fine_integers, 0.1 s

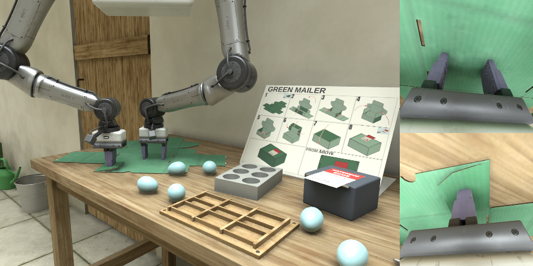R 76 -122 21, 0 0 -100, -17 -99 0, 0. L -19 12 15, 0 0 -100, -16 -99 0, 58. Base. Camera 1044 96 291, -98 7 -18, 8 100 0
7617,-12229,2114,-31267,2620,17,0,-1861,1186,1486,31305,-2558,-9,5764,0,0,0

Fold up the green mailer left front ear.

7389,-13142,3878,-31298,2626,41,13,-1860,1188,897,31291,-2555,-20,5763,-3,1,-1
